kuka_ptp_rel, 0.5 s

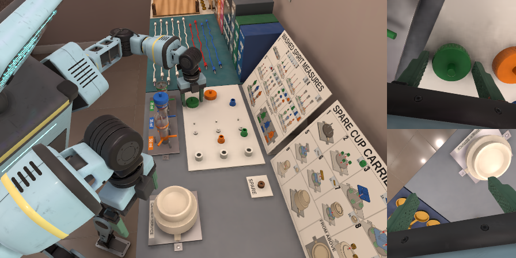R joints 141 14 -90 85 -69 97 -108, 497 -22 237, 0 0 -100, 0 100 0, 110. L joints -31 77 57 107 83 -89 -40, 340 582 17, -1 0 -100, 71 70 -1, 69. Torso joints 375. Base. Camera 737 -219 755, -31 63 -71, 91 41 -4

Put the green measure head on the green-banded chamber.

L: PTP_REL {A1 -0.05, A2 0.08, A3 -0.25, A4 -0.17, A5 -0.03, A6 0.27, A7 -0.06}
L: GRIP(50.3)
